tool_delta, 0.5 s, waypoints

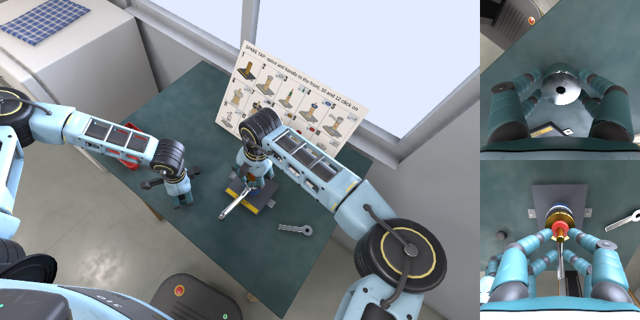R 62 626 300, 0 100 0, 79 0 -61, 20, tips 18 -18 131, 19 18 131, -19 11 129, -19 -11 129. L -141 730 289, 0 100 0, -30 0 95, 52, tips 19 34 131, 19 -34 131, -19 -34 131, -19 34 131. Base. Camera 757, 4 87 49, 100 -5 0

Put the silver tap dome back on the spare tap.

R500500501500500500501t500499500i500501500m500500500r500499501 L500500500500500499487t500493499i500510498m500510499r500490498 B500500500
